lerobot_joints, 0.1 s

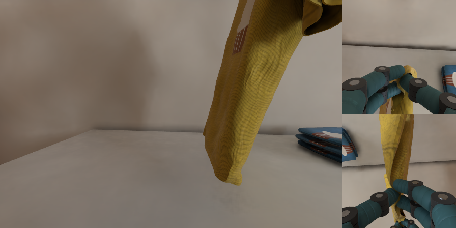R joints 156 67 -62 110 110 -111 -7, 391 -117 1258, 55 0 -83, 1 100 1, 0, tips 0 -9 144, 12 1 146, -12 3 146. L joints 159 20 -77 49 -88 97 -28, 549 -118 1260, 59 -1 -81, -1 -100 0, 0, tips 0 8 145, 12 -1 146, -12 -3 146. Torso joints 392. Base. Head 6 9. Camera 189 9 977, 98 10 -15, 10 -100 0
{"right_j1.pos": 156.0, "right_j2.pos": 66.6, "right_j3.pos": -62.1, "right_j4.pos": 109.8, "right_j5.pos": 109.9, "right_j6.pos": -110.6, "right_j7.pos": -7.4, "right_grip.pos": 0, "right_thumb_x.pos": 0.0, "right_thumb_y.pos": -8.6, "right_thumb_z.pos": 144.3, "right_index_x.pos": 11.5, "right_index_y.pos": 1.0, "right_index_z.pos": 146.0, "right_middle_x.pos": -11.5, "right_middle_y.pos": 3.2, "right_middle_z.pos": 146.3, "left_j1.pos": 158.5, "left_j2.pos": 20.3, "left_j3.pos": -77.4, "left_j4.pos": 49.0, "left_j5.pos": -88.3, "left_j6.pos": 97.4, "left_j7.pos": -27.9, "left_grip.pos": 0, "left_thumb_x.pos": 0.0, "left_thumb_y.pos": 8.4, "left_thumb_z.pos": 144.7, "left_index_x.pos": 11.5, "left_index_y.pos": -1.2, "left_index_z.pos": 145.7, "left_middle_x.pos": -11.5, "left_middle_y.pos": -3.2, "left_middle_z.pos": 146.0, "t1.pos": 392.4, "forward.pos": 0.0, "left.pos": 0.0, "turn_left.pos": 0.0, "pan.pos": 5.6, "tilt.pos": 8.5}

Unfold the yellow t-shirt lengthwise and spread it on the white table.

{"right_j1.pos": 155.9, "right_j2.pos": 66.8, "right_j3.pos": -62.0, "right_j4.pos": 109.8, "right_j5.pos": 110.0, "right_j6.pos": -110.6, "right_j7.pos": -7.4, "right_grip.pos": 0, "right_thumb_x.pos": 0.0, "right_thumb_y.pos": 13.6, "right_thumb_z.pos": 131.5, "right_index_x.pos": 11.5, "right_index_y.pos": -15.9, "right_index_z.pos": 136.1, "right_middle_x.pos": -11.5, "right_middle_y.pos": -15.8, "right_middle_z.pos": 135.6, "left_j1.pos": 158.6, "left_j2.pos": 20.1, "left_j3.pos": -77.4, "left_j4.pos": 48.7, "left_j5.pos": -88.3, "left_j6.pos": 97.4, "left_j7.pos": -27.9, "left_grip.pos": 0, "left_thumb_x.pos": 0.0, "left_thumb_y.pos": -14.9, "left_thumb_z.pos": 131.0, "left_index_x.pos": 11.5, "left_index_y.pos": 16.0, "left_index_z.pos": 136.2, "left_middle_x.pos": -11.5, "left_middle_y.pos": 14.7, "left_middle_z.pos": 136.1, "t1.pos": 392.5, "forward.pos": 0.0, "left.pos": -27.0, "turn_left.pos": -0.1, "pan.pos": 5.6, "tilt.pos": 8.6}
